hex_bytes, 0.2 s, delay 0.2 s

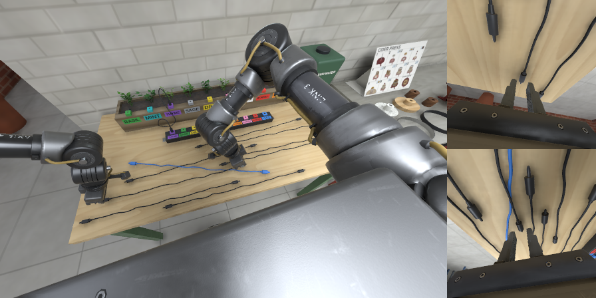R 82 590 327, 40 91 13, -31 0 95, 22. L -477 590 171, -41 91 -11, 27 0 -96, 22. Base. Camera 633, 0 83 56, 100 0 0

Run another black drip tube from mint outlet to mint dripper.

8197F88317F27F17D7CBB81380182D800800800CCC800800800
